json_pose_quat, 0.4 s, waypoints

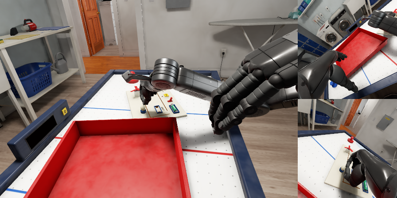R 698 -354 83, 26 -12 -96, 34 -92 21, 0, tips 17 40 106, 20 51 107, 6 44 68, -10 42 60, -21 41 54. L 437 -6 275, 0 0 -100, -100 0 0, 96, tips 15 12 123, 21 -106 124, 4 -106 125, -13 -107 122, -28 -104 102. Camera 544 219 432, 19 -85 -50, -98 -19 -6
{"right": {"position": [0.698, -0.354, 0.083], "rotation": [0.086, 0.972, 0.186, 0.117], "gripper": 0.000, "thumb": [0.017, 0.040, 0.106], "index": [0.020, 0.051, 0.107], "middle": [0.006, 0.044, 0.068], "ring": [-0.010, 0.042, 0.060], "little": [-0.021, 0.041, 0.054]}, "left": {"position": [0.437, -0.006, 0.275], "rotation": [0.000, 0.707, -0.707, -0.002], "gripper": 0.096, "thumb": [0.015, 0.012, 0.123], "index": [0.021, -0.106, 0.124], "middle": [0.004, -0.106, 0.125], "ring": [-0.013, -0.107, 0.122], "little": [-0.028, -0.104, 0.102]}}

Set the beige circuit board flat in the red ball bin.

{"right": {"position": [0.711, -0.345, 0.083], "rotation": [0.093, 0.983, 0.101, 0.124], "thumb": [0.017, 0.041, 0.105], "index": [0.020, 0.050, 0.107]}}
